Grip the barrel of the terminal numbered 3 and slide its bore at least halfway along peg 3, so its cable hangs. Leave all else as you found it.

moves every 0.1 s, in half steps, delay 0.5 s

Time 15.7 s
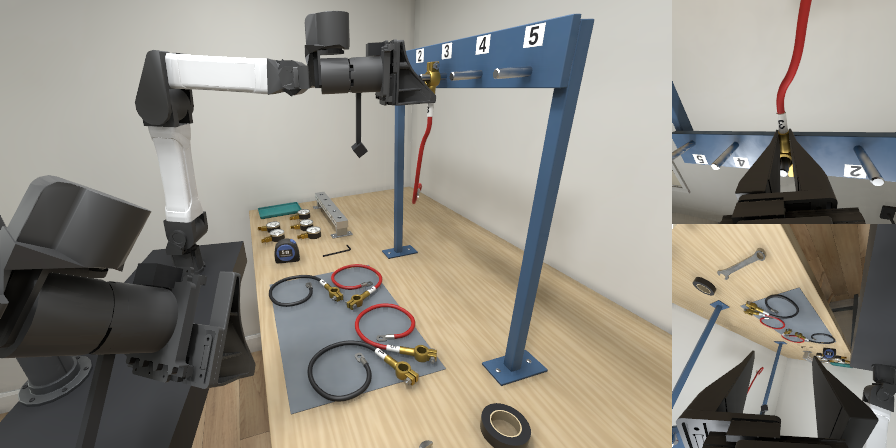C523 R465571322544559567411520541075 L545511412600501509491498600013

hold
hold
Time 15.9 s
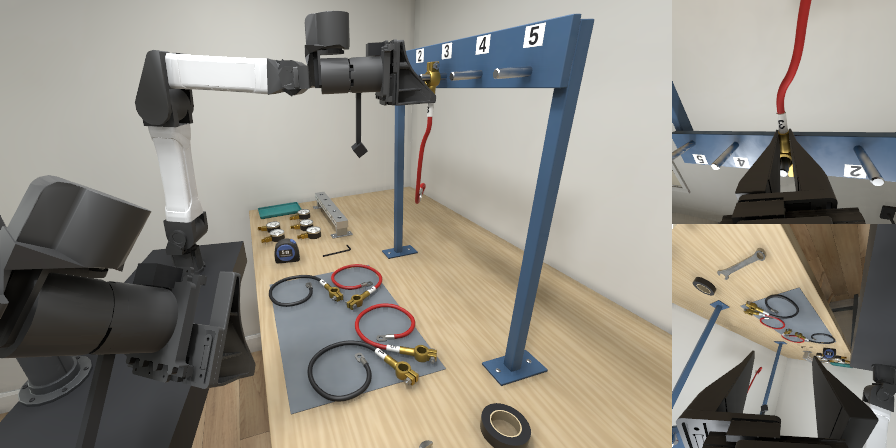C523 R465571322544559567411520541075 L545511412600501509491498600013

hold
L519456507499492480500
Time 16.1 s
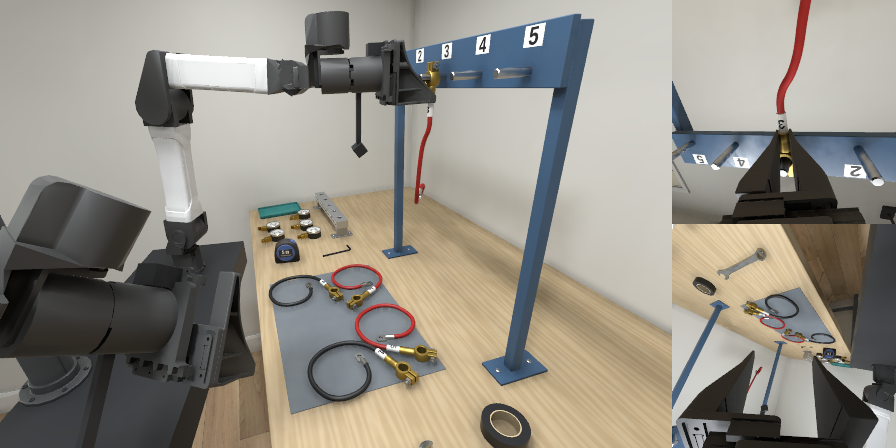C523 R465571322544559567411520541075 L545511412600501509491498600013

L513462501501486479500
L510464499502478477500
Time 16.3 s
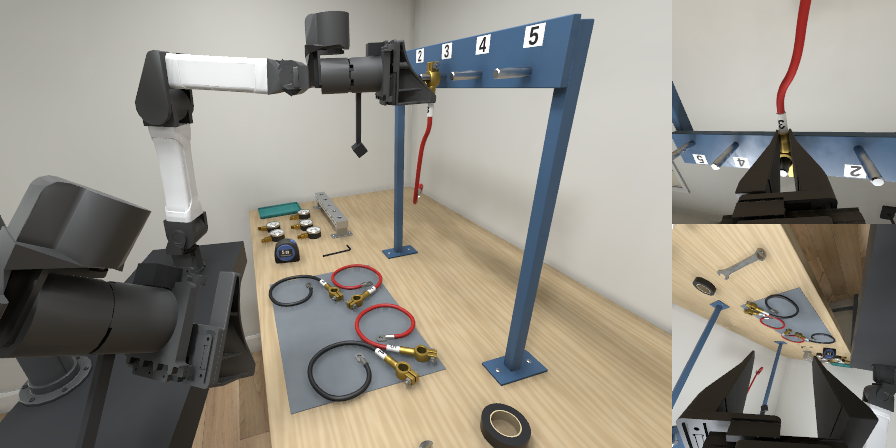C523 R465571322544559567411520541075 L545511412600501509491498600013

L511462501503472474500
L509450510502470470500
L509438512500472471500
L516442512501480475500
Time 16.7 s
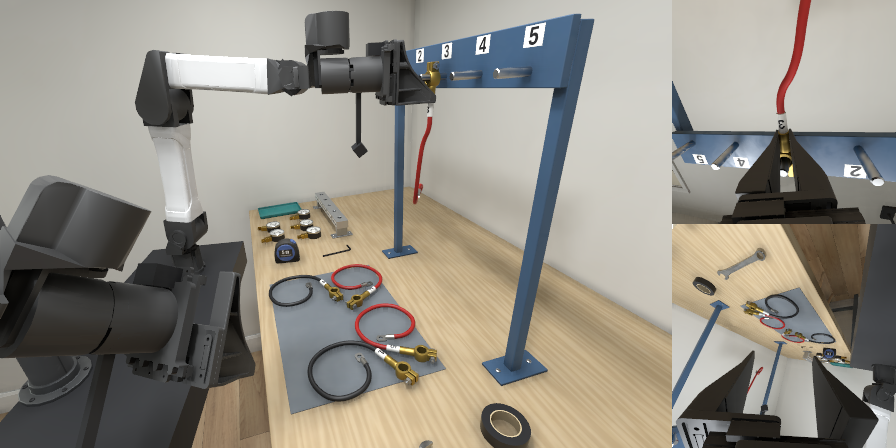C523 R465571322544559567411520541075 L545511412600501509491498600013

L521452515501488481500
L520452513
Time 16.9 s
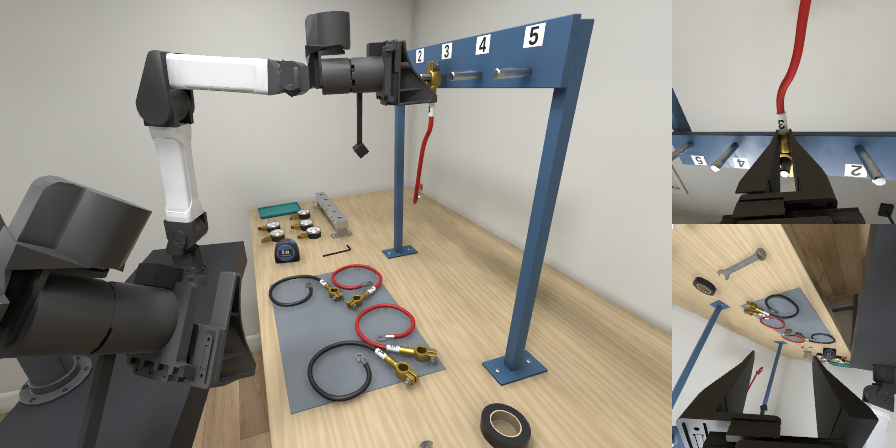C523 R465571322544559567411520541075 L545511411599499513487498599013

L519450509
L514452505
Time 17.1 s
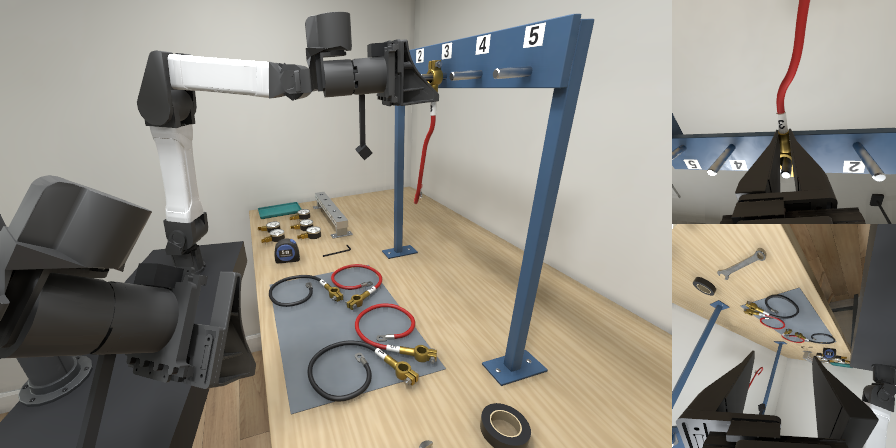C523 R465571322544559567411520541075 L546510411598497519480498598013

hold
hold
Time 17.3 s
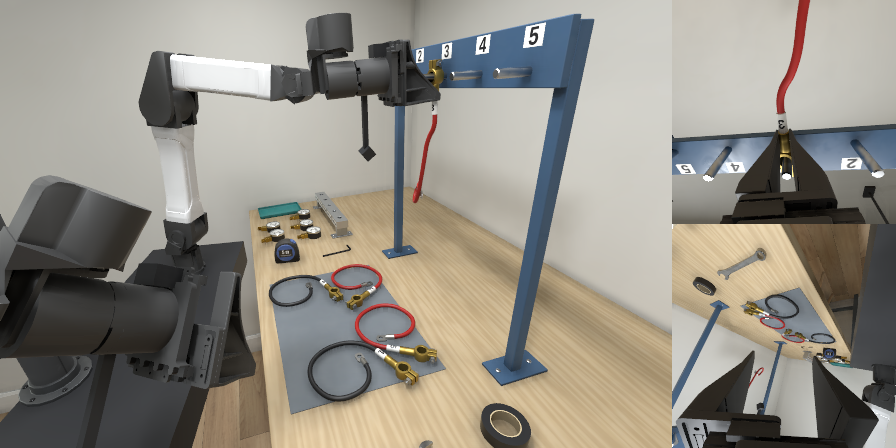C523 R465571322544559567411520541075 L547511412597495524476497597013

hold
hold
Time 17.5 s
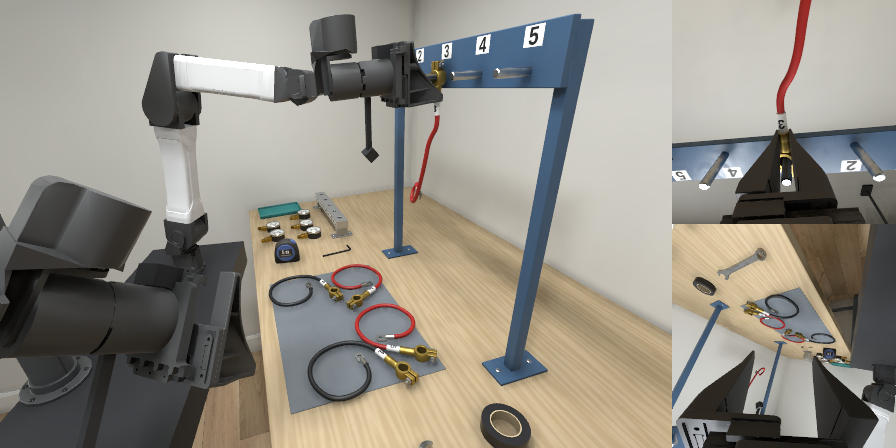C523 R465571322544559567411520541075 L548511412597495525474497597013

L507466502501500489532
L504478501502500493500
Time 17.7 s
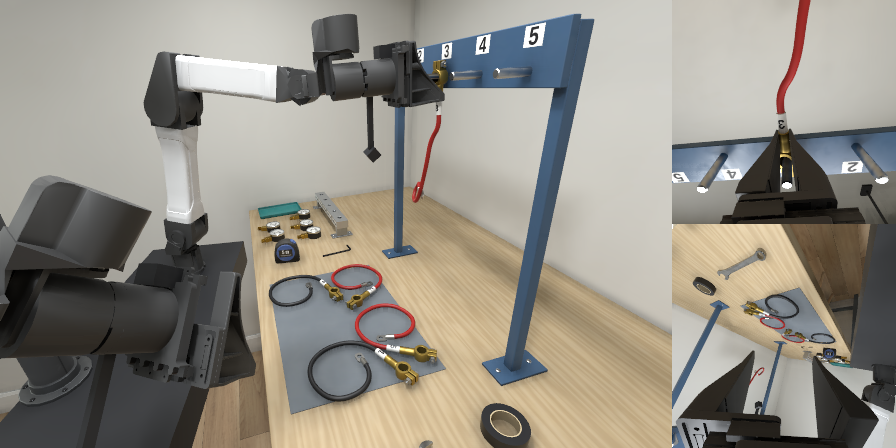C523 R465571322544559567411520541075 L549511413596495526474497597013

L487482497
L467490492501498496500
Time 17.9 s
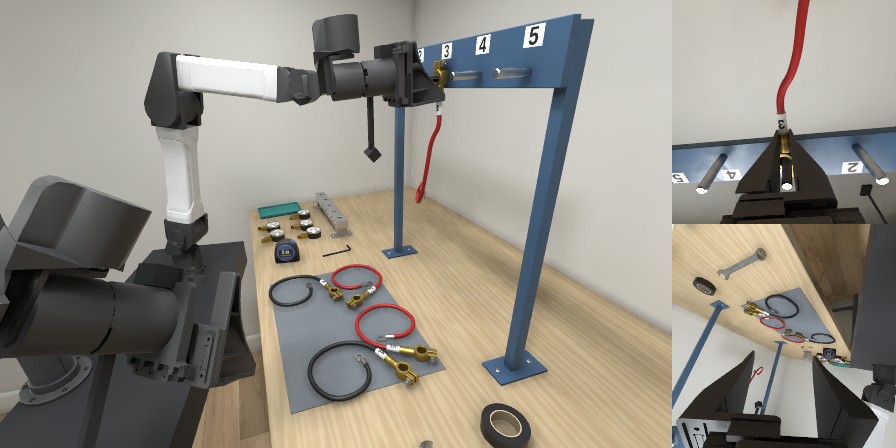C523 R465571322544559567411520541075 L549511413596495526474497597013

L441496487
L413500484
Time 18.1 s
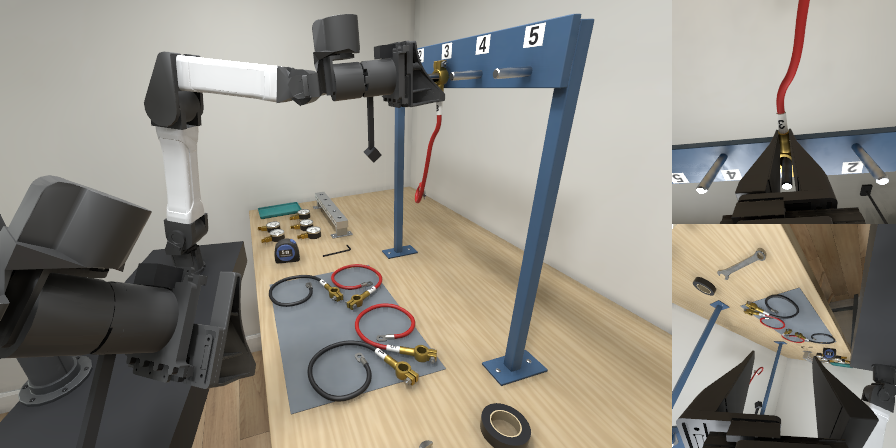C523 R465571322544559567411520541075 L549511413596495526474497597013

L390498476
L379496475500496494500
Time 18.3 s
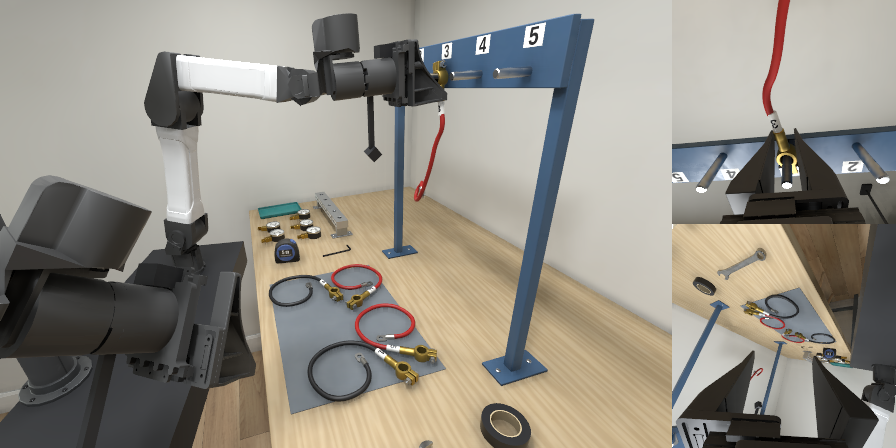C523 R465571322544559567411520541075 L549509413596494526474498597044

L388494477
L407494484
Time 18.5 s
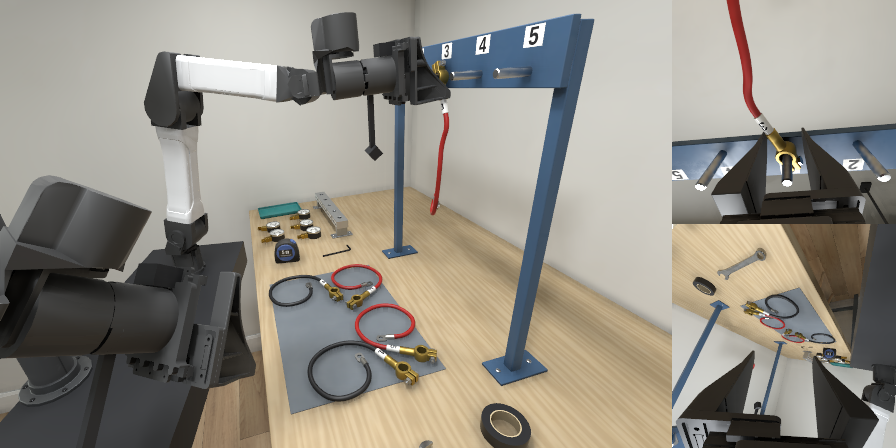C523 R465571322544559567411520541075 L548510412597494525475498597045

L438494494
hold
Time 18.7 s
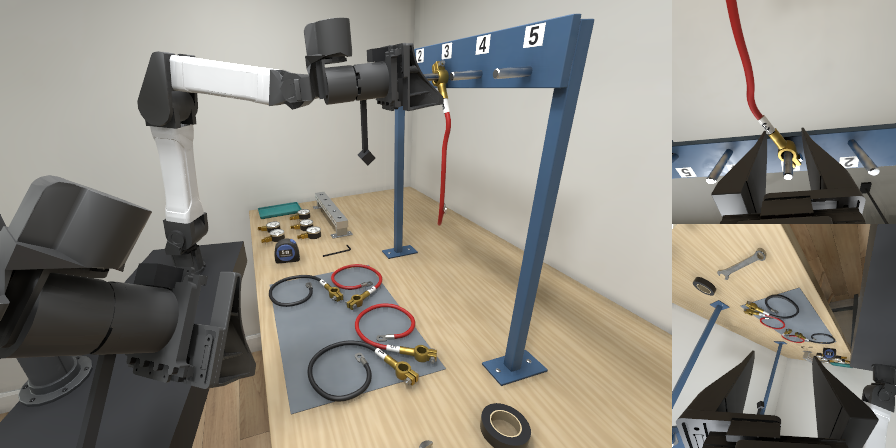C523 R465571322544559567411520541075 L542512410597496525475497597045

hold
hold
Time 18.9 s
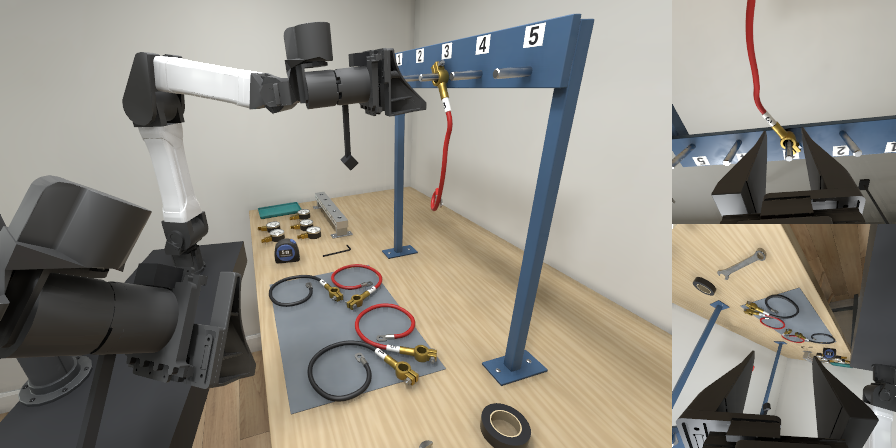C523 R465571322544559567411520541075 L533513407597496524475497597045

hold
hold
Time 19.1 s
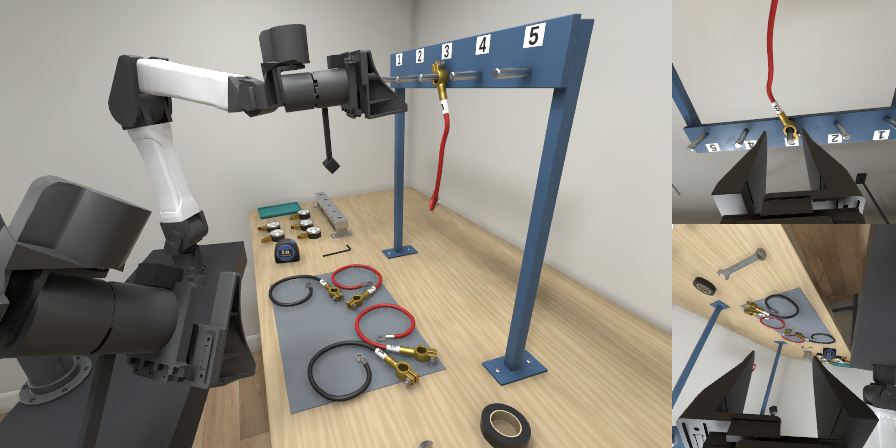C523 R465571322544559567411520541075 L526513405597494524476497597045

hold
hold
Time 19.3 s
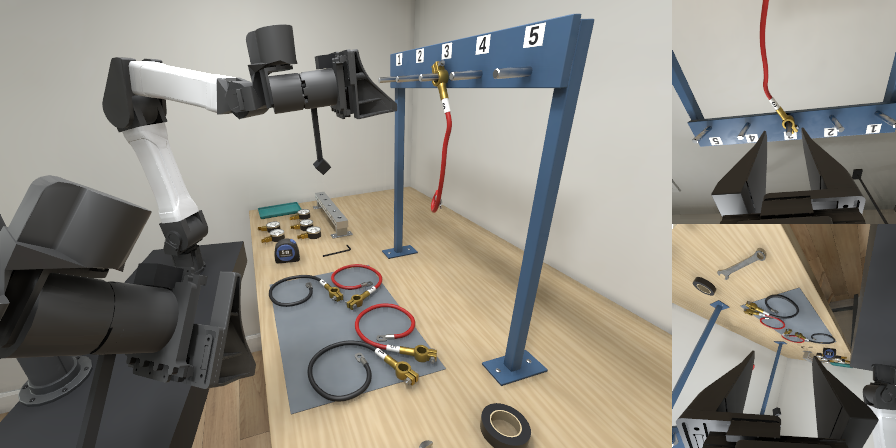C523 R465571322544559567411520541075 L524513405597494525475498597045

hold
hold
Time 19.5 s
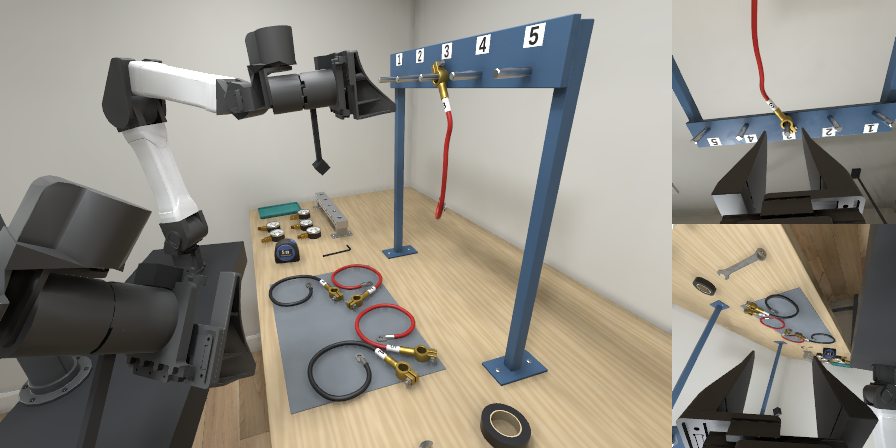C523 R465571322544559567411520541075 L524513405596494526474498596045

hold
hold
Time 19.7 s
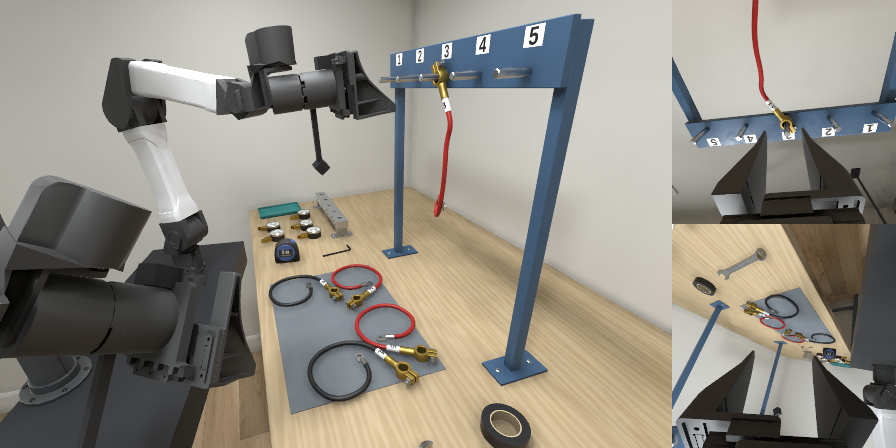C523 R465571322544559567411520541075 L524513405596494526473498596045

hold
hold
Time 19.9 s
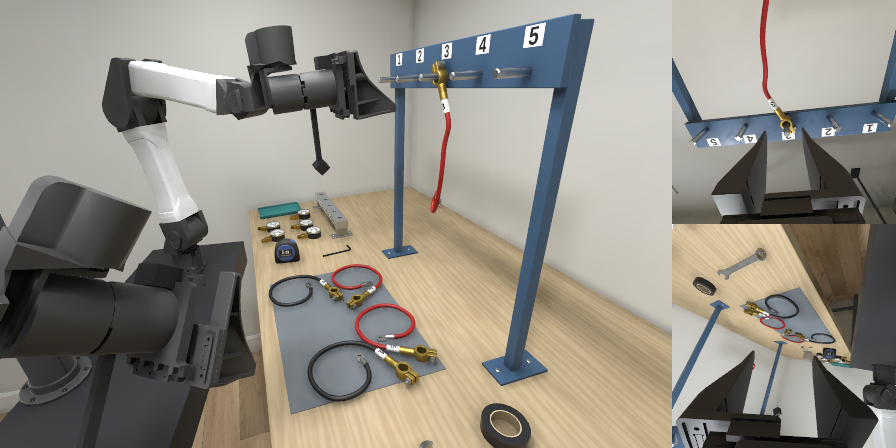C523 R465571322544559567411520541075 L524513405596494526473498596045

hold
hold
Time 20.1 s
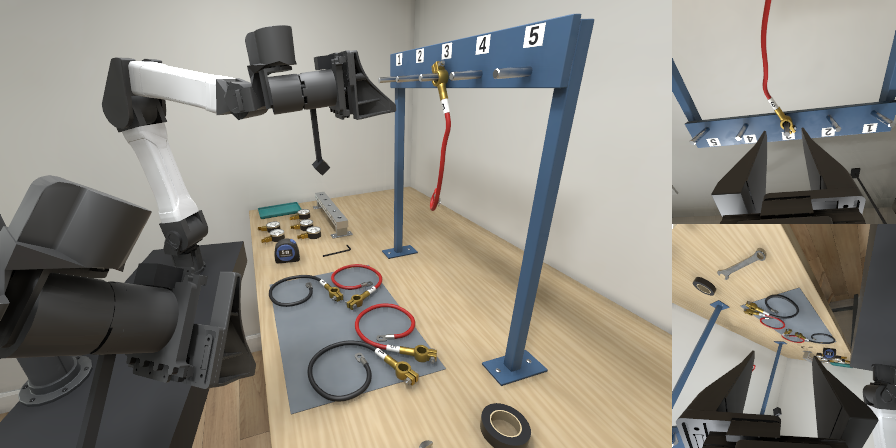C523 R465571322544559567411520541075 L524513405596494526473498596045

hold
hold
